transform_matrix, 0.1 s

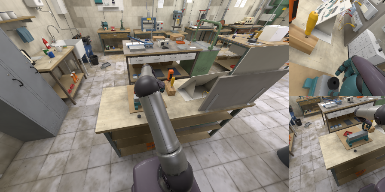R 622 -107 156, 0 1 -100, -29 -96 -1, 25, tips 15 19 124, 15 75 126, 7 43 69, -10 41 60, -22 40 54. Base. Camera 24 139 709, 71 -14 -69, -19 -98 0
matrix: 0.958 -0.288 0.002 0.622 -0.288 -0.958 0.011 -0.107 -0.001 -0.011 -1.000 0.156; gripper: 0.025; thumb: 0.015 0.019 0.124; index: 0.015 0.075 0.126; middle: 0.007 0.043 0.069; ring: -0.010 0.041 0.060; little: -0.022 0.040 0.054
base: 0.000 0.000 0.000

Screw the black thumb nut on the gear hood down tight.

matrix: 0.935 0.354 0.004 0.622 0.354 -0.935 0.002 -0.106 0.004 -0.001 -1.000 0.160; middle: 0.006 0.044 0.074; ring: -0.010 0.041 0.062; little: -0.021 0.038 0.057
